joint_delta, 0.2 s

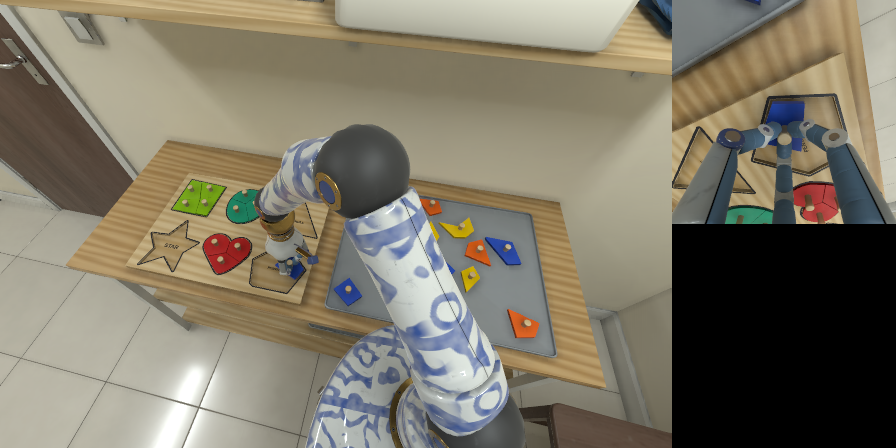R joints -46 42 6 103 -7 36 -68, 356 358 805, 0 -1 -100, -56 83 0, 8, tips 0 -12 146, 11 6 146, -10 6 146. Torso joints 512. Base. Camera 11 165 1526, 56 11 -82, 20 -98 0

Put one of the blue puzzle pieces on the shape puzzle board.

R500507499501498492501492t500507497i491495495m510495495
